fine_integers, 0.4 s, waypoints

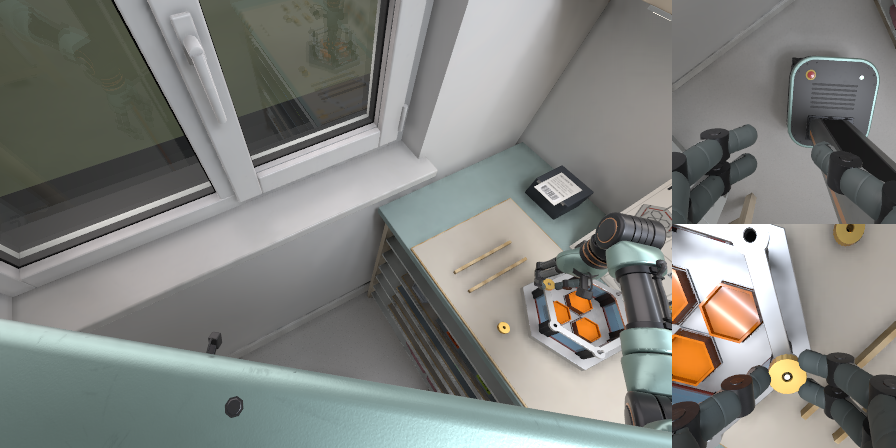R 465 -456 101, 0 0 -100, 17 99 0, 18, tips 0 -18 145, 12 18 146, -12 17 146. L 131 239 107, 0 0 -100, 0 -100 0, 38, tips 0 28 146, 12 -27 147, -12 -27 147. Base. Camera 119 8 826, 51 8 -86, 15 -99 0
46493,-45633,10066,-2607,-31259,-19,1840,0,-1783,14504,1152,1811,14568,-1152,1722,14635,13142,23944,10677,-31386,-10,14,3835,0,2845,14566,1152,-2700,14660,-1151,-2700,14660,0,0,0

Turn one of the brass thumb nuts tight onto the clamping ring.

46345,-45533,10141,-16213,-26887,68,383,0,-352,13900,1151,825,14235,-1152,625,14215,13146,23980,10665,-31397,-10,8,3837,0,2819,14560,1152,-2675,14695,-1151,-2675,14695,-1,-7,2
